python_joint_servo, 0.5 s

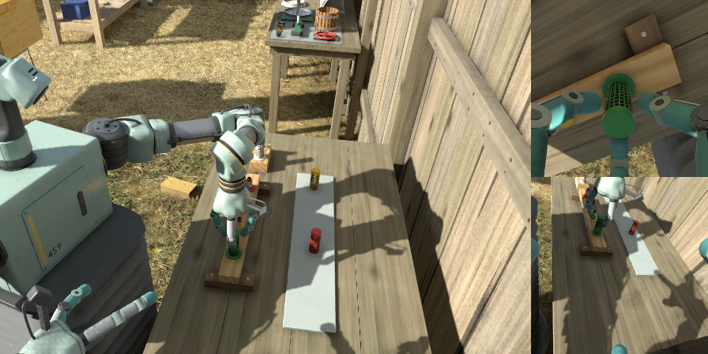R joints 40 53 0 130 -88 90 -124, 363 -163 280, 15 92 -35, 97 -20 -12, 142, tips 0 -82 147, 71 41 147, -71 41 147. L joints 80 53 -65 133 -134 135 -40, 366 236 115, 2 0 -100, 36 -93 1, 38, tips 0 27 146, 23 -13 146, -23 -14 146. Torso joints 353. Base. Camera 711 -477 877, -29 75 -59, 92 38 4
right.servo_j([0.691, 0.917, -0.006, 2.277, -1.544, 1.565, -2.171])
right.gripper.move(0.142)
right.move_thumb(0.000, -0.082, 0.147)
right.move_index(0.071, 0.041, 0.147)
right.move_middle(-0.071, 0.041, 0.147)
left.servo_j([1.403, 0.930, -1.133, 2.321, -2.335, 2.351, -0.695])
left.gripper.move(0.038)
left.move_thumb(0.000, 0.027, 0.146)
left.move_index(0.023, -0.013, 0.146)
left.move_middle(-0.023, -0.014, 0.146)
torso.move(0.353)
base.move(0.000, 0.000, 0.000)

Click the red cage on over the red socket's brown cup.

left.servo_j([1.482, 0.940, -1.141, 2.264, -2.299, 2.382, -0.764])
left.gripper.move(0.039)
left.move_thumb(0.000, 0.028, 0.146)
left.move_index(0.024, -0.013, 0.146)
left.move_middle(-0.024, -0.014, 0.146)
